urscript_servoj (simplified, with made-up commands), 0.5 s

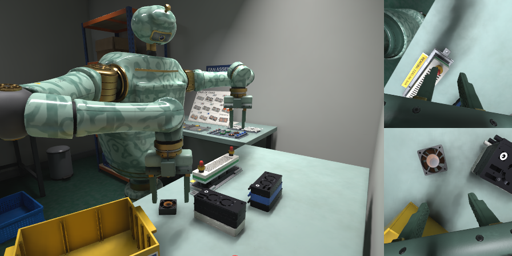R joints 82 69 -87 132 -134 101 90, 362 -276 884, -1 1 -100, 84 54 0, 70. L joints 102 50 -86 131 131 -113 -136, 376 180 986, 1 -1 -100, 97 26 1, 36. Torso joints 288. Base. Camera 671 -682 1179, -50 84 -22, 86 51 -1
right: servoj([1.4393, 1.2032, -1.5250, 2.3120, -2.3445, 1.7701, 1.5743])
right: rq_move(93)
left: servoj([1.7740, 0.8691, -1.5069, 2.2858, 2.2920, -1.9741, -2.3801])
left: rq_move(172)
set_torso([0.288])
set_base([0.000, 0.000, 0.0000])

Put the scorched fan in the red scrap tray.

right: servoj([1.3771, 1.1402, -1.5507, 2.4141, -2.4428, 1.7783, 1.7401])
set_base([0.000, 0.000, 0.0002])
